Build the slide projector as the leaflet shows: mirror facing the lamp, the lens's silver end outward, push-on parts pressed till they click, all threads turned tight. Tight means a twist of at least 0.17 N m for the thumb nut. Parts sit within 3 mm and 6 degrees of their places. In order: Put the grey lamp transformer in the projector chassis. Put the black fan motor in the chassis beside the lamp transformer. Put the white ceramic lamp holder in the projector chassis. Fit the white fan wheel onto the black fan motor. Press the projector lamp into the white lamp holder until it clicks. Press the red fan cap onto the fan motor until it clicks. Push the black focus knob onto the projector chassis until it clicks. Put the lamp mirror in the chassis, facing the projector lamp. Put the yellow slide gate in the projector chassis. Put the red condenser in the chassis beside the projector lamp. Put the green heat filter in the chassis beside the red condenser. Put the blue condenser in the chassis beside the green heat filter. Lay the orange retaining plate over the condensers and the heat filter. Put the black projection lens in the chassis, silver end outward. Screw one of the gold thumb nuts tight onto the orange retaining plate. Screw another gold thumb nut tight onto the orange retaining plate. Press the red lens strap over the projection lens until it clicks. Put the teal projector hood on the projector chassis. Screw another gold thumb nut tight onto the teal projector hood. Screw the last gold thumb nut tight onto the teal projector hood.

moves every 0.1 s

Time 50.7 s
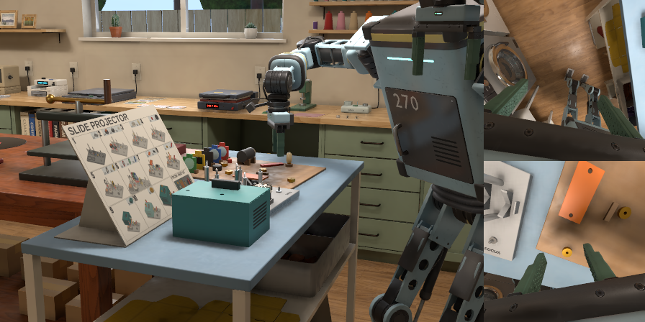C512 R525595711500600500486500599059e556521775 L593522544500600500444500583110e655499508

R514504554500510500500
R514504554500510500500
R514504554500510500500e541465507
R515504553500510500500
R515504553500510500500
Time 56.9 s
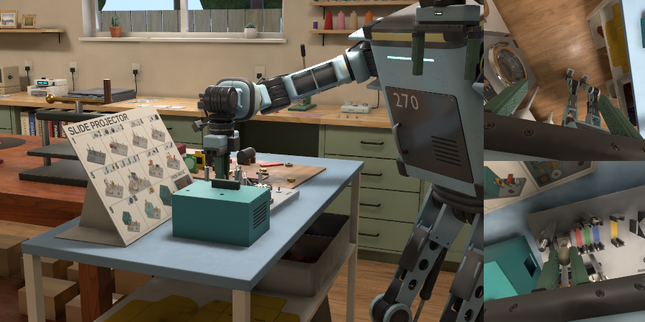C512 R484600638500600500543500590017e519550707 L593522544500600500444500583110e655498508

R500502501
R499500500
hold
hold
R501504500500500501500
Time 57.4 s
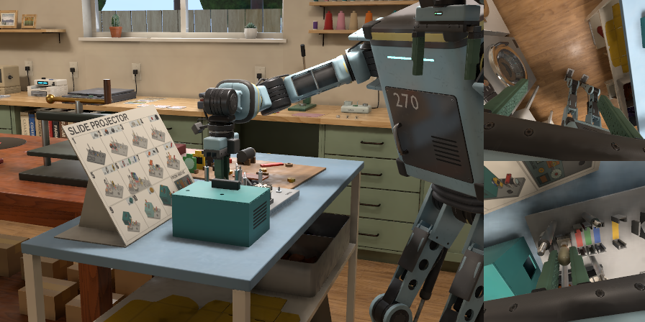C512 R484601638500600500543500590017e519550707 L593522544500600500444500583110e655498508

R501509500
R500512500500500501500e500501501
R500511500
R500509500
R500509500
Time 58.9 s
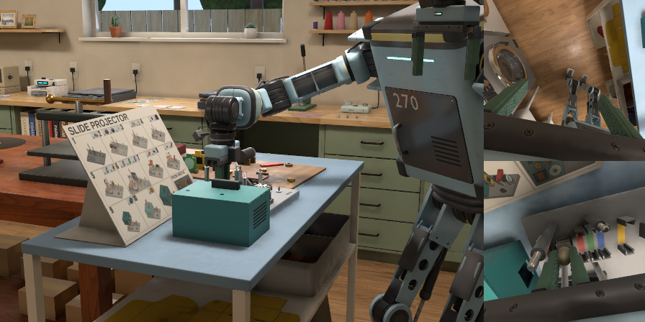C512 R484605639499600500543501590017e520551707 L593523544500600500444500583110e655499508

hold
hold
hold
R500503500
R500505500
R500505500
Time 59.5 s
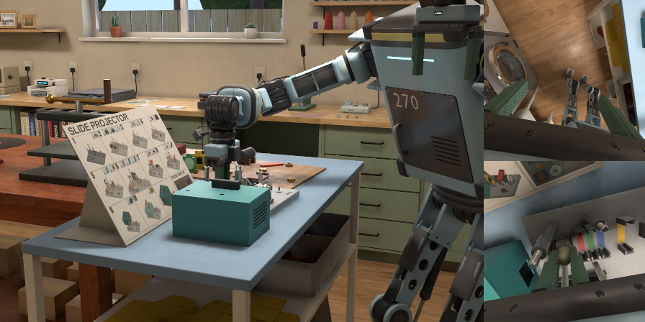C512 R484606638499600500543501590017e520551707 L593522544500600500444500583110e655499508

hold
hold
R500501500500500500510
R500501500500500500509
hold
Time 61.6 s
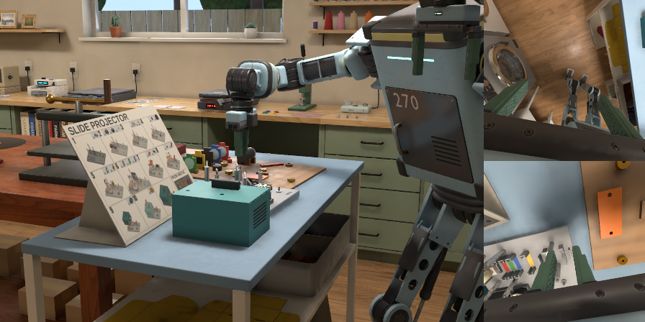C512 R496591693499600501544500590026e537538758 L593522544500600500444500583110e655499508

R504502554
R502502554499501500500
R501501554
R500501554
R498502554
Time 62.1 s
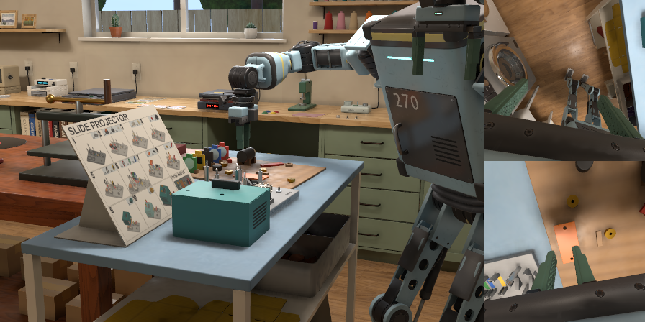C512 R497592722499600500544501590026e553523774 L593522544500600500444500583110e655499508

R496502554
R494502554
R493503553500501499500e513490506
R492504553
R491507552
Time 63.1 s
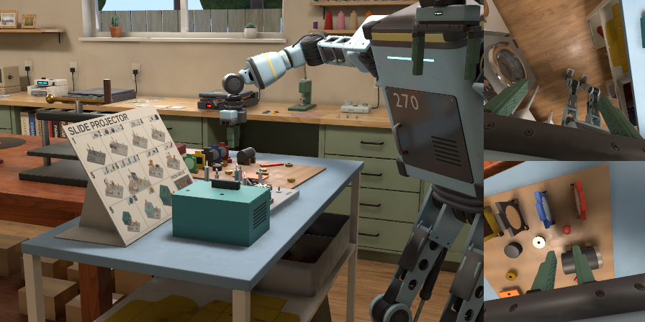C512 R488603775500600500545500589026e559518777 L593522544500600500444500583110e655499508

R497518507
hold
hold
hold
hold
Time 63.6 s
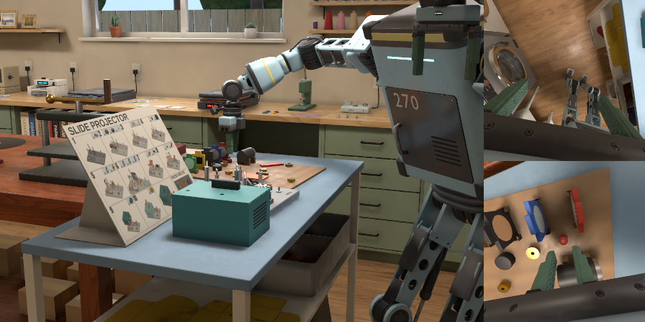C512 R488607776500600500545500589026e558520776 L593522544500600500444500583110e655499508

R496509502500501501507
R492517505501501501500
R494521504
R497519502
R500512500
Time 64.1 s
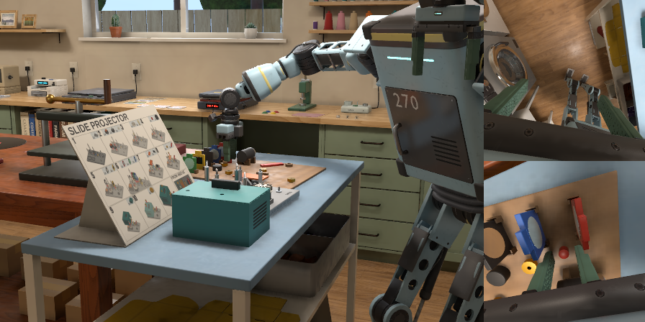C512 R485615778500600501546500589033e554525774 L593522544500600500444500583110e655499508

R500504500
hold
R500500500
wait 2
R500500500500500500467
hold
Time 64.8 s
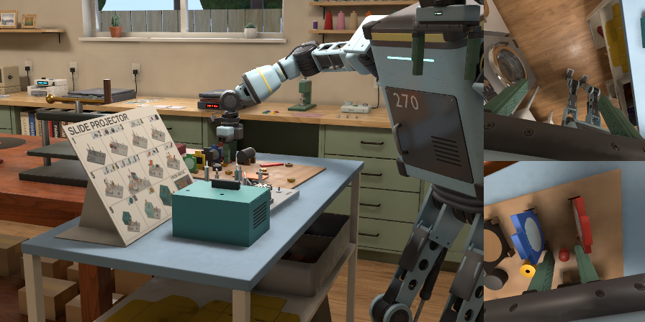C512 R485616778499600501546500589033e554526774 L593522544500600500444500583110e655499508

hold
hold
hold
hold
R500495500
R500486499
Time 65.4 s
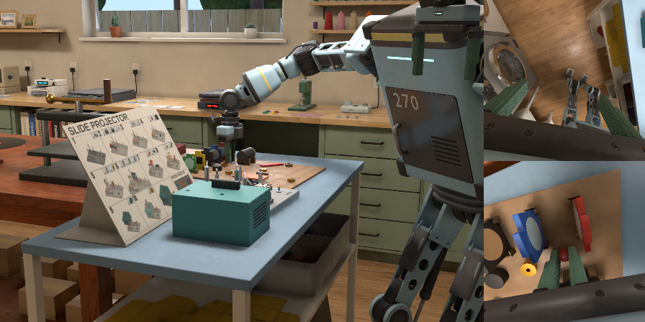C512 R485616778499600501546500589014e554525774 L593522544500600500444500583110e655499508

R501474495
R502464488
R504461478
R506463467
R507470458
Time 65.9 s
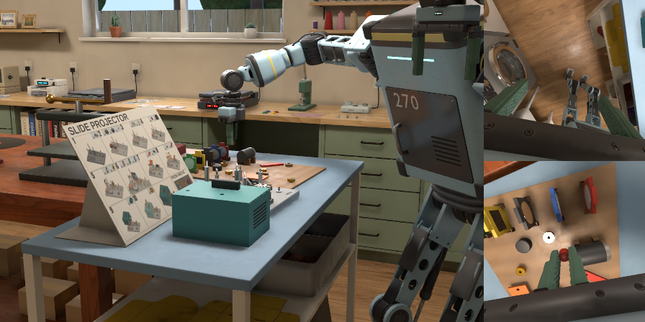C512 R488597766499600501546500589014e560517777 L593522544500600500444500583110e655499508

R508476453
R509483450500499499500
R509487449
R509491448
R509493447
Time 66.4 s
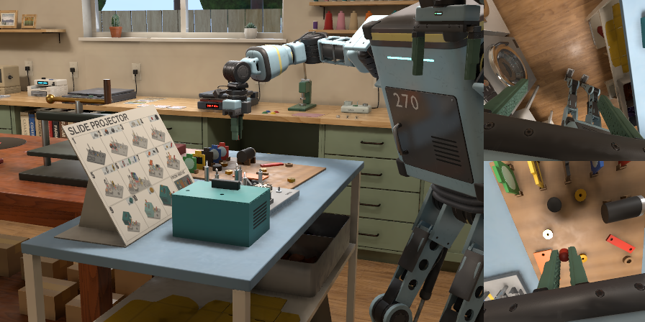C512 R492589739499600501545499589014e559517777 L593522544500600500444500583110e655499508

R509496447
R509497447
R509499447499499499500
R509500447e476520483
R508501447
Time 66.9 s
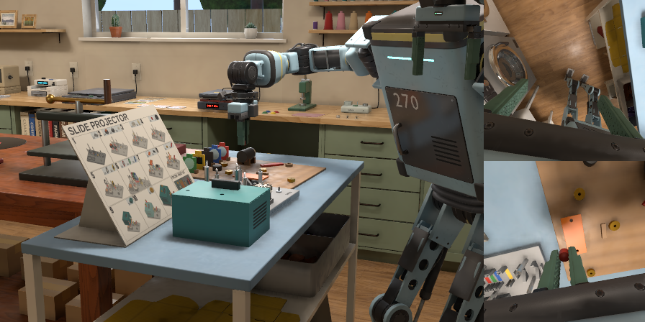C512 R497588714500600500545500589014e549527770 L593522544500600500444500583110e655499508

R509501447
R510503447500499500500
R509502447
R509502447
R509502447
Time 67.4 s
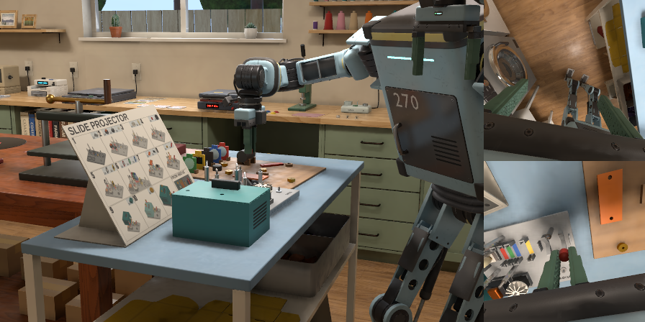C512 R503589682499600500544500590014e535539755 L593522544500600500444500583110e655498508

R508502447
R509502447
R509502447500499500500e479513455
R509503447e482510453
R508504449
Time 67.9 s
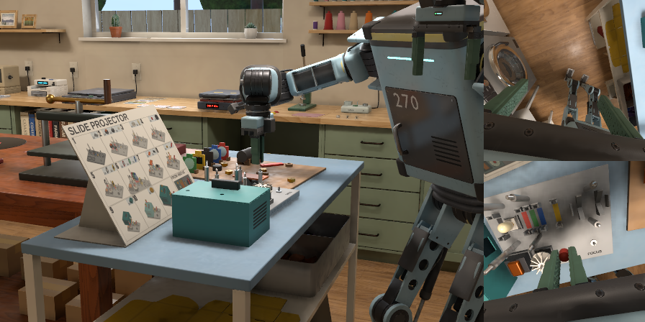C512 R508590653500600500543500590014e523547730 L593522544500600500444500583110e655499508

R508506452
R507511462
R504514474
R502512487
R501507496
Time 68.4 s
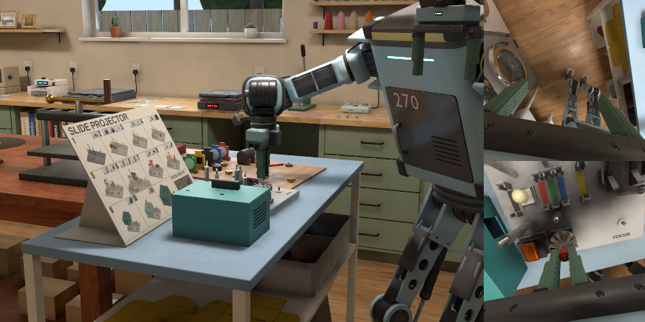C512 R510595638499600500543500590014e521552714 L593522544500600500444500583110e655498508

hold
hold
hold
R500504499
R500508499
R500510500
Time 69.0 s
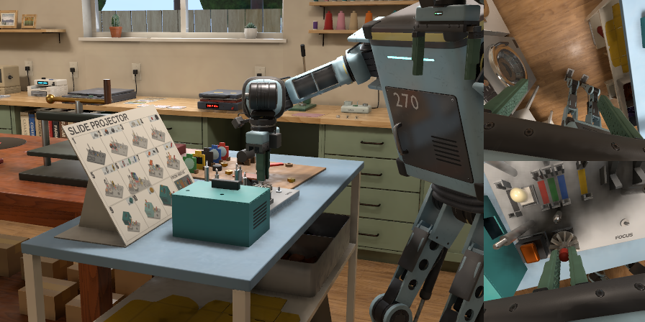C512 R510597638500600500543500590014e521553714 L593522544500600500444500583110e655498508

R500509500
R500510500
R500510500
R500510500
R500513501
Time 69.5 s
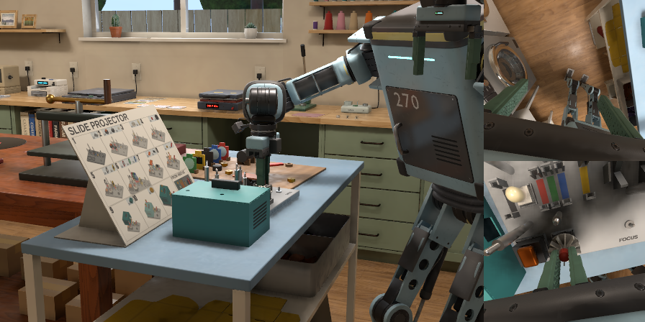C512 R510600638499600500543501590014e522554714 L594522544500600500444500583110e655498508

R500514501
R500513500
hold
hold
R500507500
R500502500
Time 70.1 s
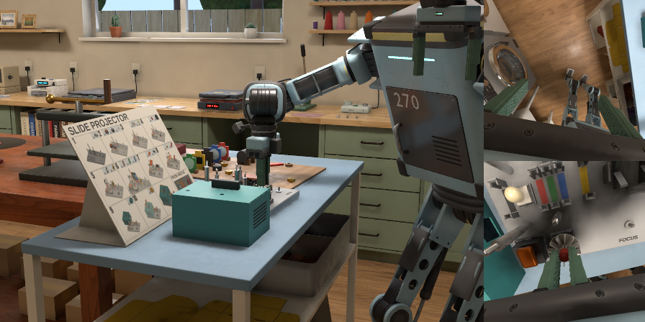C512 R510600638499600500543500590014e522555714 L594523544500600500444500583110e655499508

R500498500
R500496500
R500495500
hold
hold
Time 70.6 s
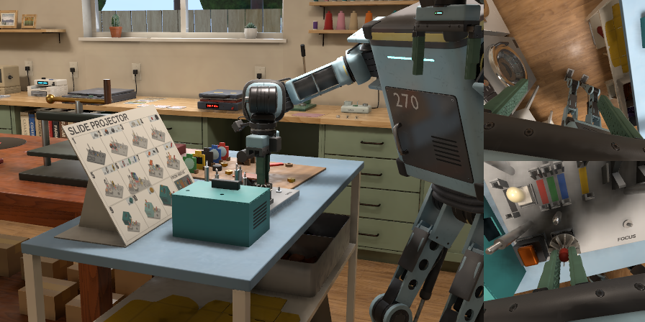C512 R510599638499600500543500590014e522554714 L593522544500600500444500583110e655498508

hold
R500505500
R500510500
R500506500
R500501500
hold
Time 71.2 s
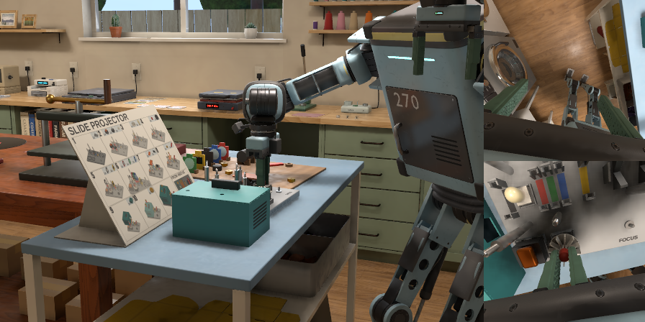C512 R510600638499600500543500590014e522555714 L594522544500600500444500583110e655498508

hold
hold
R500501500499500500510
R500501500500500500509
hold
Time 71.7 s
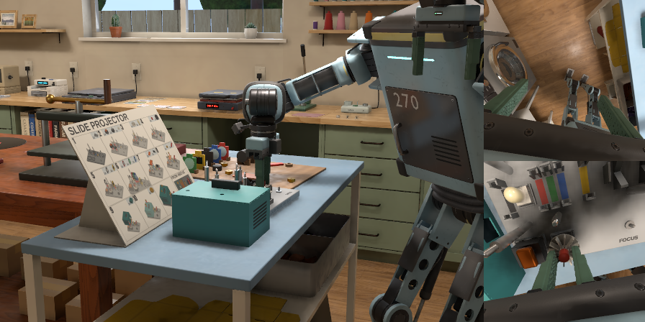C512 R510601638499600500543500590023e522555714 L593522544500600500444500583110e655498508

hold
R500498500
R500491500
R500482501
R498474506
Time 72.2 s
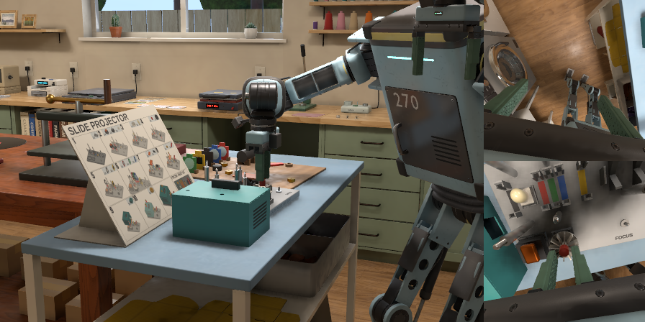C512 R510595639499600500543500590023e521553714 L593522544500600500444500583110e655498508

R496471514
R492476528
R489485541
R487493548
R486499550
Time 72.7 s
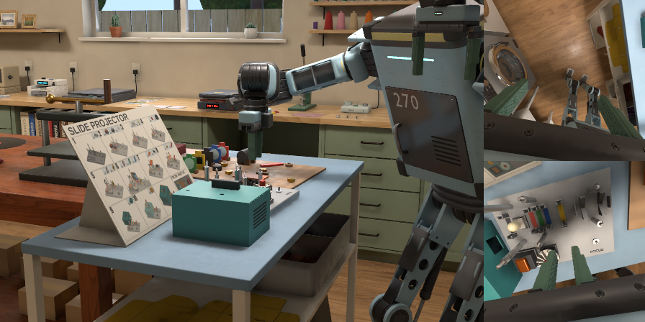C512 R506586655499600500543501590023e522547728 L593522544500600500444500583110e655498508

R486504550
R486507549
R486509549500501500500e519486540
R486509550
R486509550
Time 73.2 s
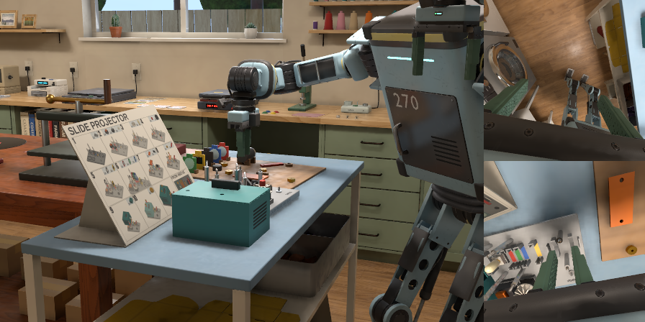C512 R497590684499600500544500590023e532541751 L593522544500600500444500583110e655499508

R486509549
R486509549
R486509549500501500500
R486509549
R486509549
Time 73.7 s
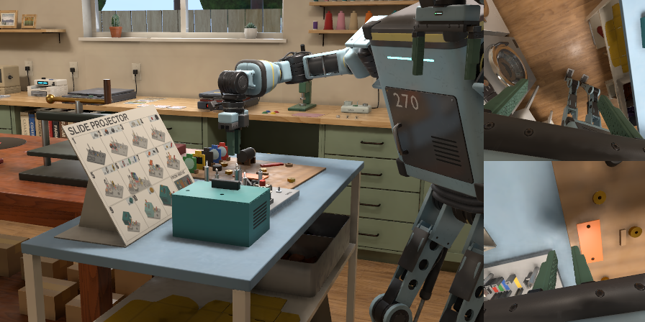C512 R489595711500600500544500590023e543533764 L593522544500600500444500583110e655499508

R486509549
R486509549
R486509549500501500500
R486510548
R487512545
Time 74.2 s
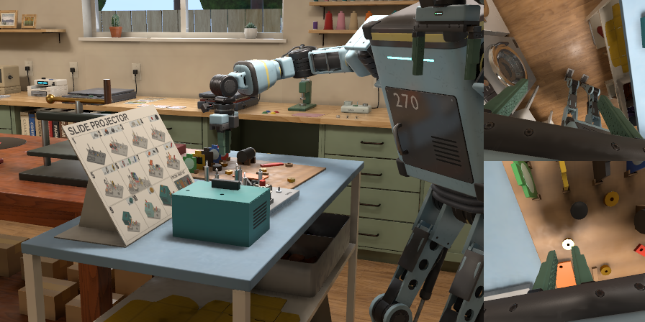C512 R481600737500600500545500589023e549529770 L593522544500600500444500583110e655499508

R489515540
R492516529
R496516516
R498510506
hold
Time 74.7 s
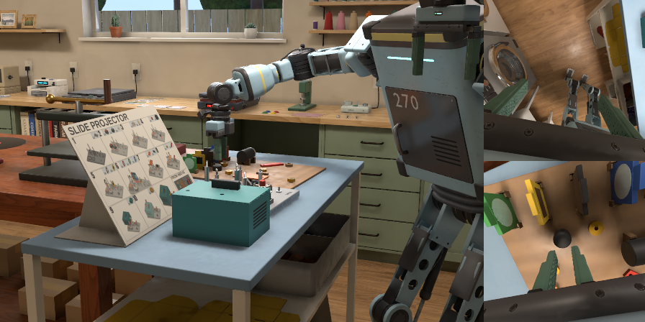C512 R478607748500600500545500589023e549530770 L593522544500600500444500583110e655499508

R500500500
hold
R500500500500500500526
R500500500
hold
hold
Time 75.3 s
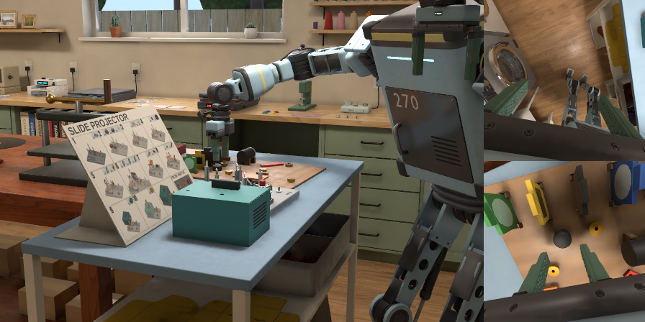C512 R478607748500600500545500589049e549530770 L593522544500600500444500583110e655499508

R499501501
R495505503
R492510504500501500500
R493514503
R496517502501500501500
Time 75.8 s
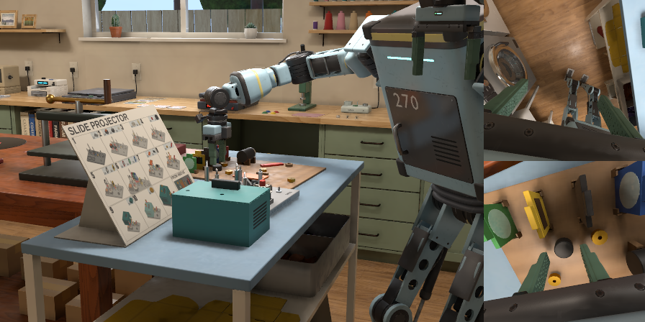C512 R476611749500600500546500589049e547533768 L593522544500600500444500583110e655499508

R498517501
R499513500
R500507500
hold
hold
R500500500
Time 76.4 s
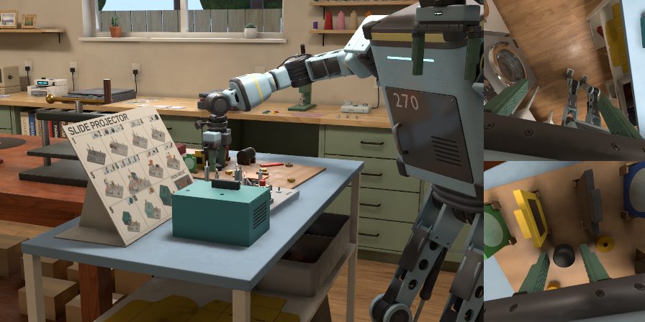C512 R475616749499600501546500589049e546535767 L593522544500600500444500583110e655499508

R500500500500500500460
R500500500500500500460
R500500500500500500460
R500500500500500500468
R500499500
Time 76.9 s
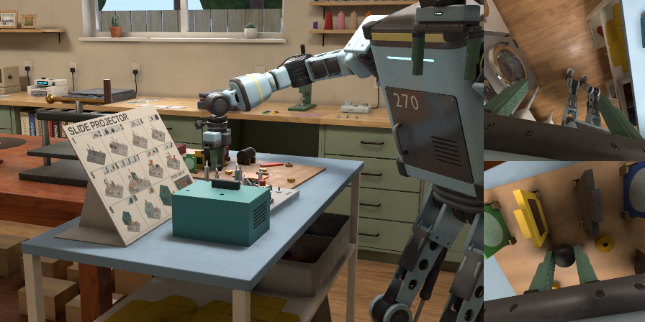C512 R475616749499600501546500589030e546535767 L593522544500600500444500583110e655499508

R501491498
R503482494
R510476483
R517474470
R522476461
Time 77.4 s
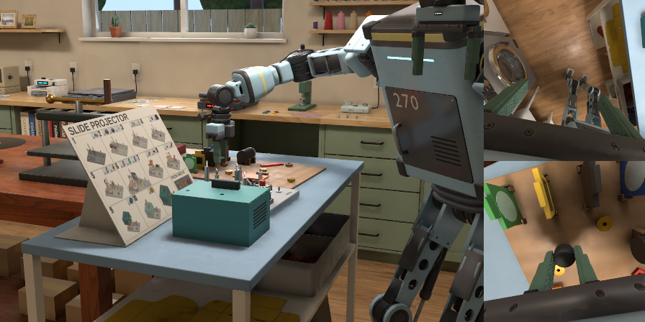C512 R479607742499600501546500589030e549530770 L593522544500600500444500583110e655499508

R525480457
R526484455499499499500
R526484455
R526485455
R526485454500500499500e491504493
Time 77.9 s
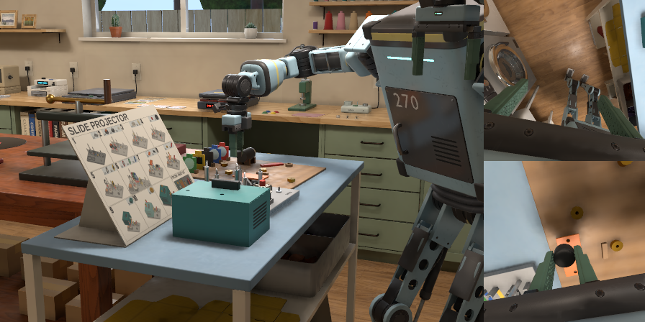C512 R493597718499600500545500589030e549529770 L593522544500600500444500583110e655499508

R526485454500499499500e488505491
R525485454
R526488454
R526489454
R527493454
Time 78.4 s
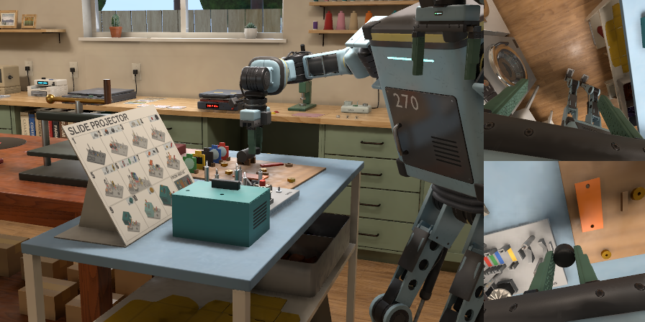C512 R506591696499600500544500590030e541534763 L593522544500600500444500583110e655499508

R526498453500499499500
R526507454
R524515456
R520526465
R514534476
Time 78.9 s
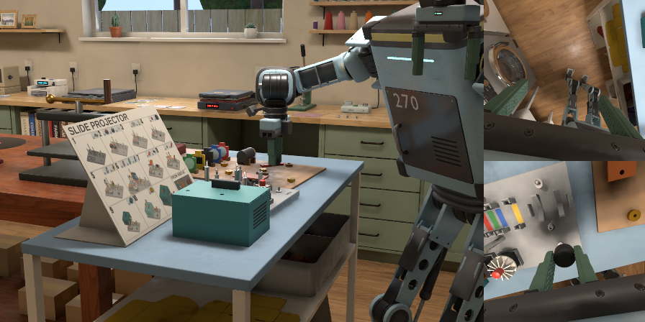C512 R521596671500600500543500590030e532547747 L593522544500600500444500583110e655499508

R508532487
R503525494
R501514499
hold
hold
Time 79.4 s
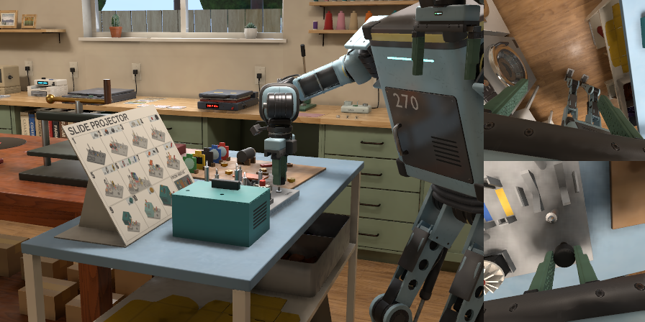C512 R523607667500600500544500590030e532553744 L593522544500600500444500583110e655499508

hold
R499504500500500501500
R498509500
R499511500500500501500e501500500
R500511500
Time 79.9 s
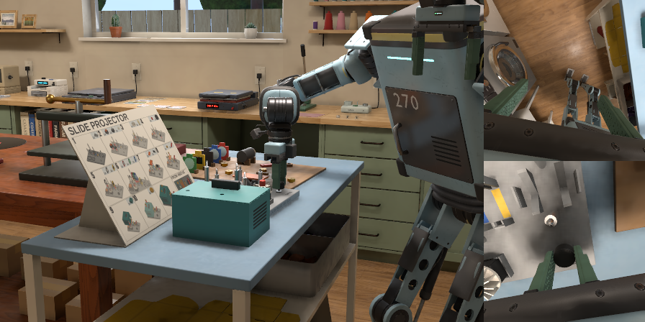C512 R523610667499600500544500590030e533553744 L593522544500600500444500583110e655499508

R500510500
R500510500
R500510500
R500513500
R500514500
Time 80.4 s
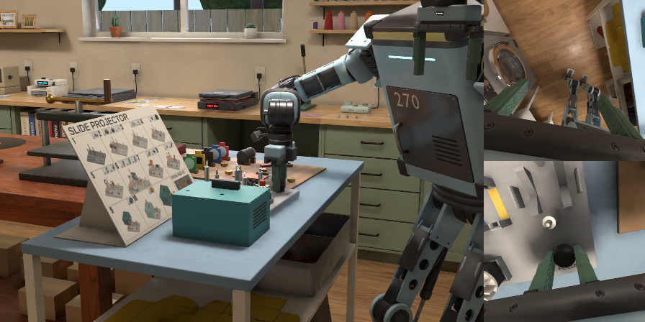C512 R523612667498600500544501590031e533554744 L594522544500600500444500583110e655498508

hold
hold
hold
R500507500500500500500
R500502500501500501500
R500499500
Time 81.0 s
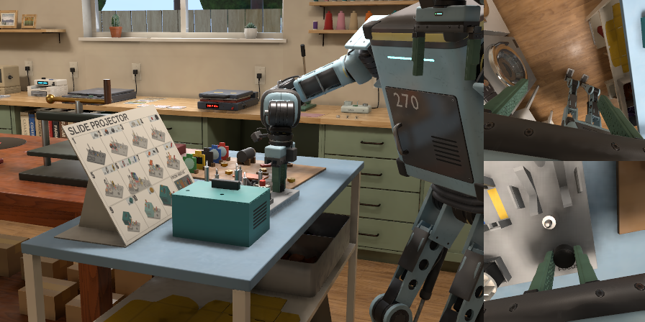C512 R523612667497600501543501590030e533554744 L593523544500600500444500583110e655499508

R500497500
hold
R500498500
hold
hold
R500494500
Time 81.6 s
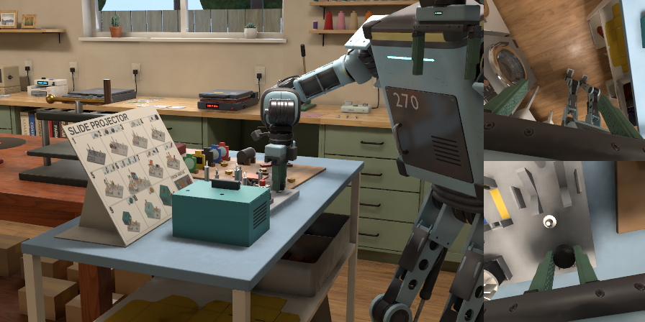C512 R523611667497600501544501590030e533554744 L593522544500600500444500583110e655498508

R500488500
R500490500
hold
hold
hold
R500504500
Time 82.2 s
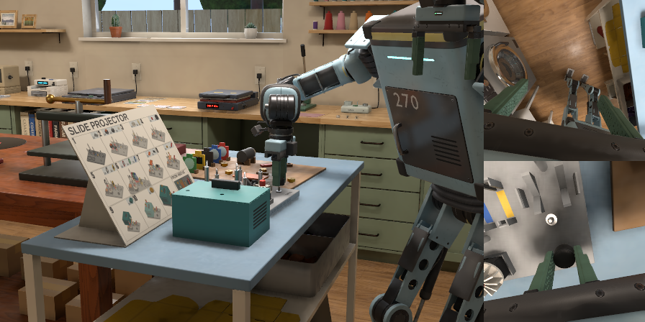C512 R523608667497600501544501590030e532553744 L593522544500600500444500583110e655498508

R501507500
R501508500
R501508499
R500508499
R500508500
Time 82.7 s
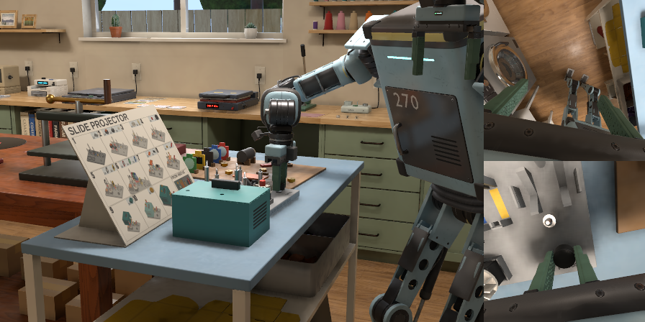C512 R523611667497600501544501590030e533554743 L593522544500600500444500583110e655498508

R500505500
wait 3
R500502500
hold
hold
R500501500500500500510
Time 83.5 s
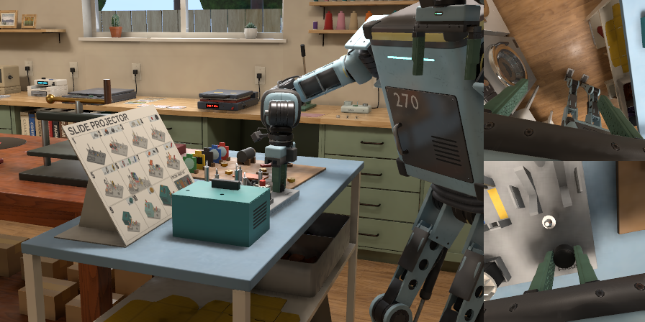C512 R523612667497600501544501590031e533554743 L594522544500600500444500583110e655498508

R500501500500500500509
R500501500
hold
R500497500
R500491500
R500487500
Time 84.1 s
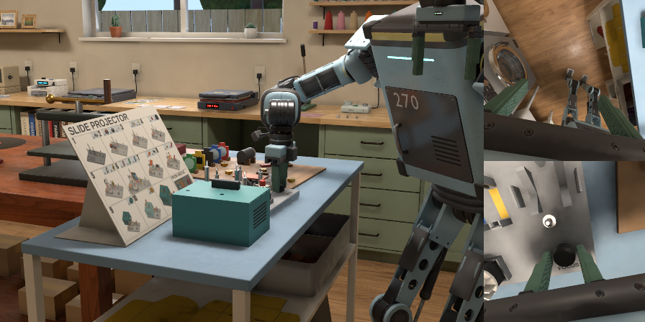C512 R523611667497600501544501590039e533554744 L593522544500600500444500583110e655498508

R500486501
R500489500
hold
R500499500
hold
hold
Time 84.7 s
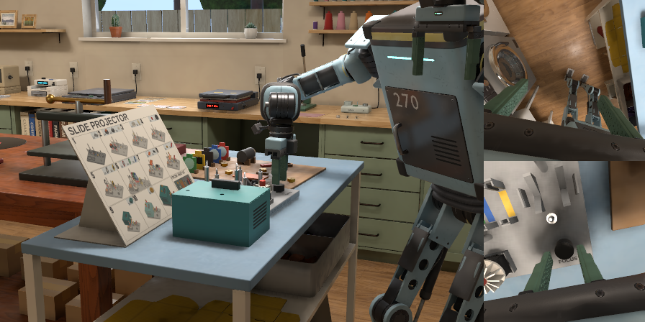C512 R523606667497600501544501590039e532552744 L593522544500600500444500583110e655498508

R500500500500500500461
hold
hold
hold
hold
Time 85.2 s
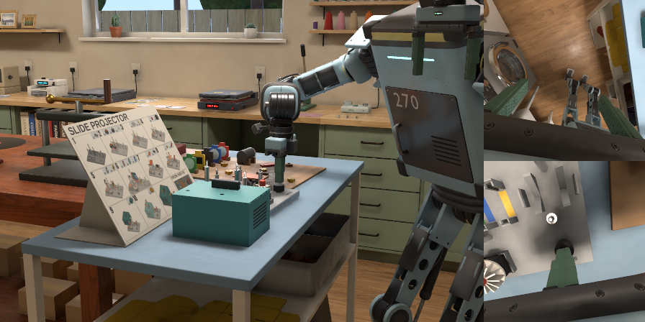C512 R523606667497600501544501590000e532552744 L593522544500600500444500583110e655498508

hold
R500503500
R500506500
R500509500
R500510500
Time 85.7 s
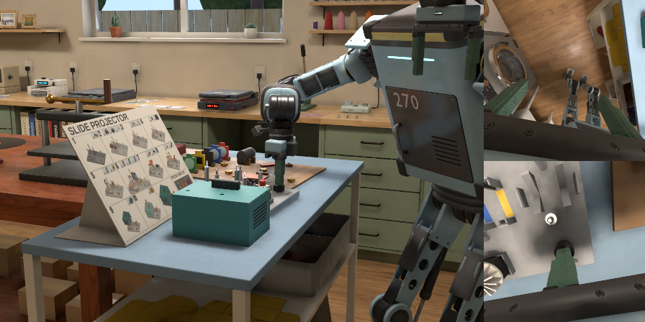C512 R523608667497600501543501590000e532553744 L594522544500600500444500583110e655498508

R500512500
R500516500
R500518501
hold
R499515501
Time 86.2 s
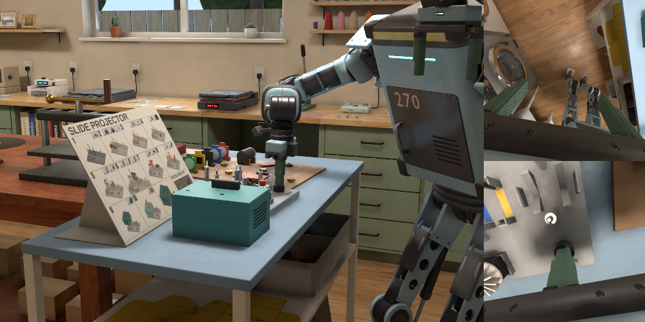C512 R523608667496600500543501590000e533553744 L594523544500600500444500583110e655498508

R499511501
R499504500
R499497500
R499493500
R500494500
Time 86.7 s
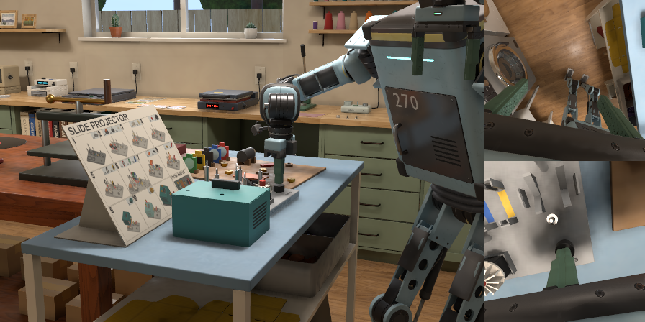C512 R522606667497600501544501590000e532553744 L593522544500600500444500583110e655499508

hold
hold
hold
R500500500500500500539
hold
hold
